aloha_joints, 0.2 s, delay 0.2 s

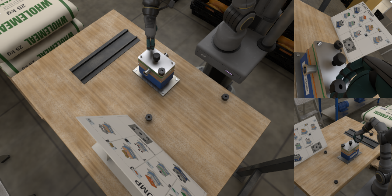R joints 17 11 -27 101 46 68 -96, 427 -179 995, 1 1 -100, 82 57 1, 23, tips 13 20 104, 20 55 105, 5 55 105. Torso joints 488. Base. Camera 825 200 1603, -30 -32 -90, -70 72 -2
[0.299, 0.192, -0.469, 1.762, 0.802, 1.184, -1.668, 0.28, 0.013, 0.020, 0.104, 0.020, 0.055, 0.105, 0.005, 0.055, 0.105, 0.488, 0.000, 0.000, 0.000]

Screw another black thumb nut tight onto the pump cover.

[0.281, 0.158, -0.471, 1.828, 0.803, 1.086, -1.600, 0.09, 0.014, 0.029, 0.102, 0.019, 0.051, 0.103, 0.005, 0.051, 0.103, 0.488, 0.000, 0.000, 0.000]
